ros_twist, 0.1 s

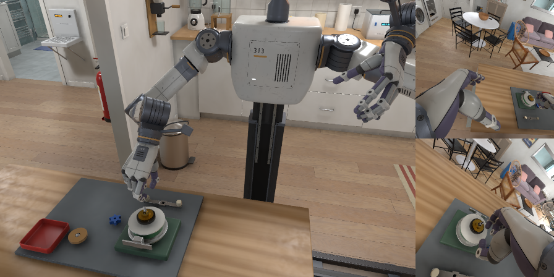R 587 -284 140, 2 0 -100, 99 -13 2, 15, tips 17 26 106, 17 68 108, 6 43 74, -10 40 66, -21 39 60. L 479 176 425, 10 -73 -67, -94 -30 18, 96, tips 15 12 123, 21 -106 124, 4 -106 125, -13 -107 122, -28 -104 102. Base. Camera 1140 15 702, -82 -20 -54, -22 97 -1

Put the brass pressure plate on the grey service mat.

right_twist: {linear: {x: 0.096, y: 0.005, z: -0.011}, angular: {x: 0.00, y: -0.01, z: -0.09}}
right_gripper: {position: 0.015}
right_thumb: {thumb_x: 0.000, thumb_y: 0.000, thumb_z: 0.000}
right_index: {index_x: 0.000, index_y: 0.000, index_z: 0.000}
right_middle: {middle_x: 0.000, middle_y: 0.000, middle_z: 0.000}
right_ring: {ring_x: 0.000, ring_y: 0.000, ring_z: 0.000}
right_little: {little_x: 0.000, little_y: 0.000, little_z: 0.000}
left_twist: {linear: {x: 0.000, y: 0.000, z: 0.000}, angular: {x: 0.00, y: 0.00, z: 0.00}}
left_gripper: {position: 0.096}
left_thumb: {thumb_x: 0.000, thumb_y: 0.000, thumb_z: 0.000}
left_index: {index_x: 0.000, index_y: 0.000, index_z: 0.000}
left_middle: {middle_x: 0.000, middle_y: 0.000, middle_z: 0.000}
left_ring: {ring_x: 0.000, ring_y: 0.000, ring_z: 0.000}
left_little: {little_x: 0.000, little_y: 0.000, little_z: 0.000}
cmd_vel: {linear: {x: 0.000, y: 0.000}, angular: {z: 0.00}}
